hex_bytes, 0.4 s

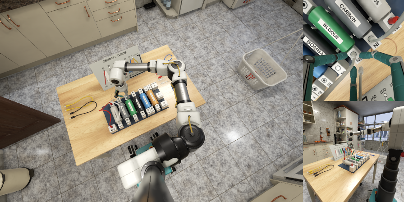R -211 1008 432, 1 100 0, -68 1 74, 31, tips 0 -22 199, 19 11 199, -19 11 200. Base. Camera 1122, 0 93 36, 100 0 0

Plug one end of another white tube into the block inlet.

7FA7FA6D2800800800B6580079680185782B7FF7AA838803800800800
